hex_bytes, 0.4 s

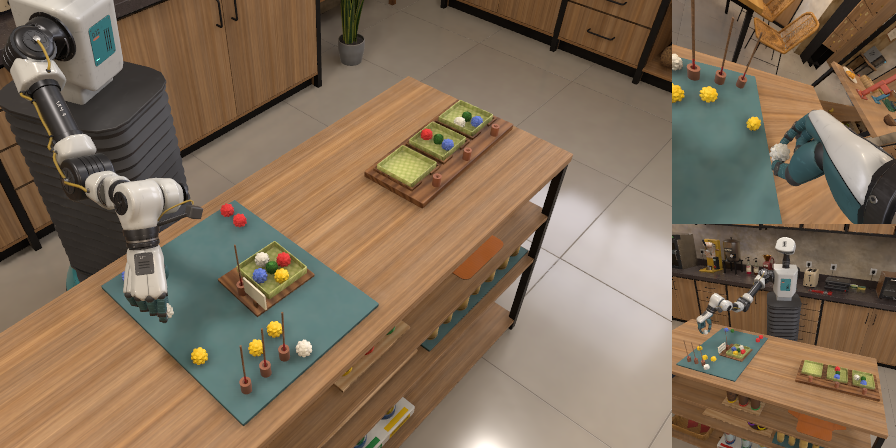R -339 993 759, 0 100 0, 16 0 -99, 13, tips 15 27 124, 15 67 125, 7 43 66, -10 40 59, -21 39 54. Base. Camera 1095, 0 71 71, 100 0 0

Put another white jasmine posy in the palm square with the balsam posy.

7F680039C800800800FFF80080080080080080080080D7F57FD8217F17FC80E7E8800800800
